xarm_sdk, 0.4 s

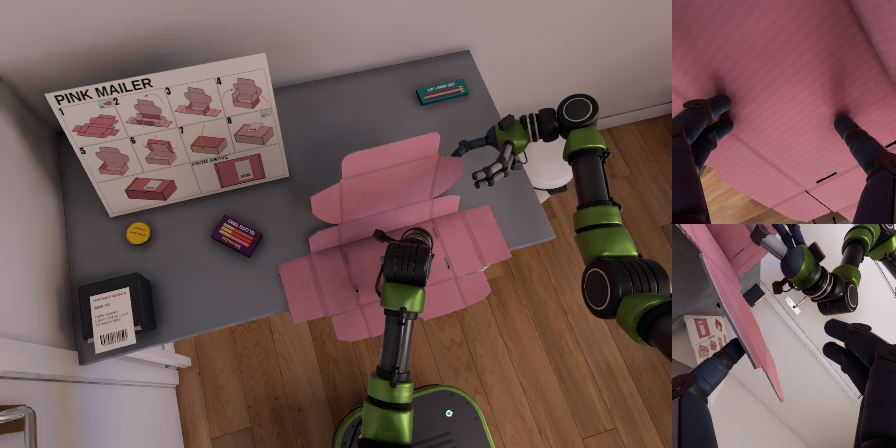R 649 -155 946, -34 93 -14, -80 -20 57, 70, tips 0 -43 145, 12 44 147, -12 44 147. L 526 -9 778, -1 0 -100, 69 -72 -1, 94, tips 0 56 145, 12 -55 146, -12 -55 146. Base. Camera 319 258 1770, 32 -14 -94, -28 -96 5
right.set_servo_cartesian([649.0, -154.7, 946.3, 104.1, 53.9, -148.7])
right.set_gripper_position(474)
right.move_thumb(0.0, -43.5, 145.5)
right.move_index(11.5, 44.3, 146.6)
right.move_middle(-11.5, 43.7, 146.8)
left.set_servo_cartesian([525.6, -9.2, 778.3, -179.5, 0.7, 44.0])
left.set_gripper_position(633)
left.move_thumb(0.0, 56.0, 145.2)
left.move_index(11.5, -55.2, 146.1)
left.move_middle(-11.5, -54.7, 146.2)
base.move(0.0, 0.0, 0.0)

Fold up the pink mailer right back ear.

right.set_servo_cartesian([702.0, -143.9, 869.8, 107.4, 45.1, -159.8])
right.set_gripper_position(467)
right.move_thumb(0.0, -42.9, 145.5)
right.move_index(11.5, 44.6, 146.5)
right.move_middle(-11.5, 43.9, 146.8)
left.set_servo_cartesian([527.8, -2.3, 784.6, -179.5, -1.4, 39.8])
left.set_gripper_position(608)
left.move_thumb(0.0, 54.2, 145.8)
left.move_index(11.5, -53.7, 147.1)
left.move_middle(-11.5, -54.3, 146.3)
base.move(0.1, -0.1, 0.0)
